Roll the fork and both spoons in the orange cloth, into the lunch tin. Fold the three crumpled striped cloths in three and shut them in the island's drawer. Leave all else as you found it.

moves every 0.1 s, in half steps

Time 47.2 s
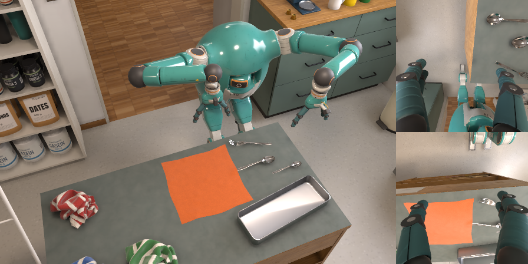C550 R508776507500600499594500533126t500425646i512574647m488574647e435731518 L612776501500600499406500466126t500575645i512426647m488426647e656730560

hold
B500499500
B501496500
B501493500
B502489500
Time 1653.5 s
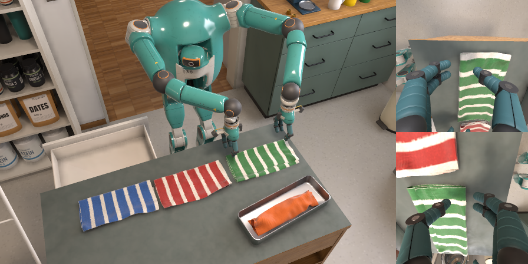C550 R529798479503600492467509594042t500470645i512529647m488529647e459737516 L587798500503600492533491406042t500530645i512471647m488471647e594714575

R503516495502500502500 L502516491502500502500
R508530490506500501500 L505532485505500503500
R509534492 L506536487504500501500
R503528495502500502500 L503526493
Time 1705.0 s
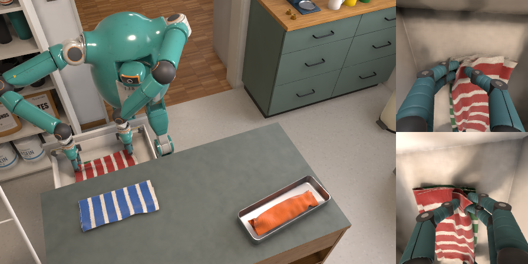C550 R352840485502600493467507594018t500482645i512518646m488516646e292743515 L409839508502600494534494406019t500519645i512484646m488482647e460728520

R498498511t500496501m500503500 L498500509t500504500i500496500
R498498511502500502500 L498500509502502502500t500499500i500499501
R496498509t500505499i500496499m500497499 L498498509
R496498509502500500500t500512495i500491497m500491497 L498498509504500499500
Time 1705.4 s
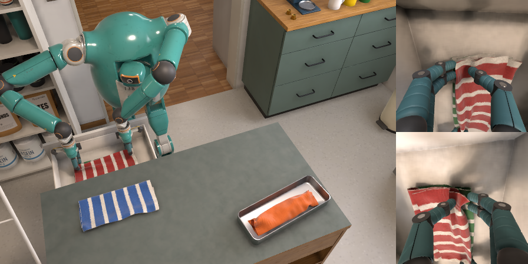C550 R351839487501600495466505594020t500481645i512518646m488518646e291742515 L408839510501600495533495406021t500520645i512481647m488482647e460728520

R496498511504500499500t500515494i500488496m500488496 L497498507i500501500
R498498511t500509497i500493498m500493498 L498498509502500502500
R498498511502500502500t500501501i500498501m500498501 L498498509
R496498511t500496503i500502502m500502502 L497498507502500500500
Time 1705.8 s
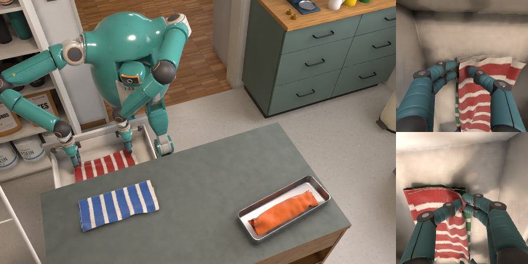C550 R350839489501600497467503594000t500492641i512508644m488509644e291741516 L408839511501600497533497406020t500519645i512482647m488482647e460728520

R496498511502500502500 L495498507502500500500
R496498509t500497502m500501501 L495498507502500502500
Ri500501501m500501501 L499498504
Rt500498501m500501501
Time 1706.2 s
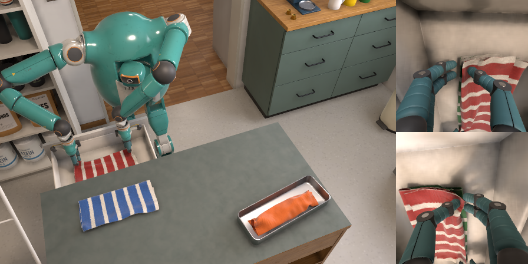C550 R350838491500600498467502594005t500488644i512510645m488511645e290741516 L407838513500600499533499406020t500519645i512482647m488482647e460728520

L500500500
hold
hold
R500490502502500500500i500501500 L500490502
R500480502504500499500 L498480502
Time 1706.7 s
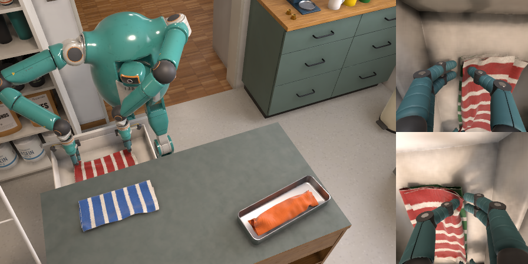C550 R350837491500600499467501594007t500487645i512511646m488511646e290740516 L407837513500600499533499406020t500519645i512482647m488482647e460727520

R500474500m500501500 L500474502502498500500
R500472498502500502500t500495501i500505501m500505501 L500472500
R500468492t500494501i500507501m500507501 L501466494
R506464487 L504464489
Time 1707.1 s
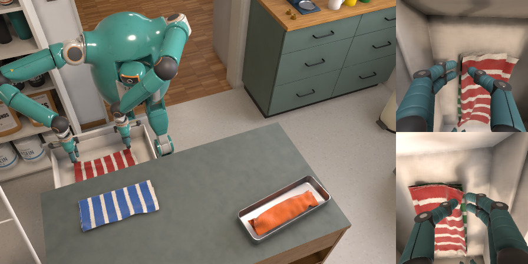C550 R350830490500600500467500594016t500483645i512516647m488516647e290736516 L407830512501600500534499406020t500519645i512482647m488482647e462723520

R507462482m500503500 L507462484
R508462480 L505462483
R506476487 L504476487
L501492496
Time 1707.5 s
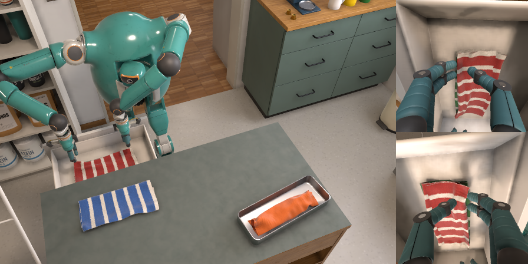C550 R351824487500600500467500594020t500481646i512518647m488518647e290732515 L408824510501600500534499406020t500519645i512482647m488482647e465718520

hold
R500500500
R502494498t500496500i500503500m500504500 L502494498t500504500i500496500m500496500
R508470486498500498500t500488500i500512500m500512500 L508470486t500513500i500487500m500487500
R513446473t500487500i500513500m500513500 L513446475498502500500t500513500i500487500
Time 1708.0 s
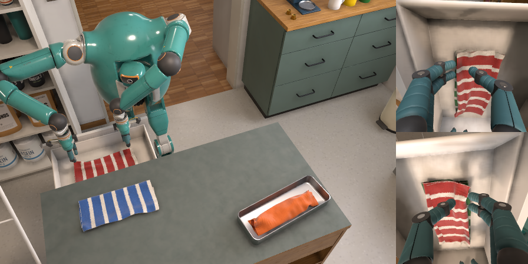C550 R352821486500600500467500594027t500477646i512522647m488521647e291731515 L409821508500600500534500406028t500523645i512478647m488478647e467716520

R519434464496500499500 L522436465496502501500
R527438460496500499500 L527438460496500499500
R536440452498500498500 L536440452498500498500
R543440447 L543440447
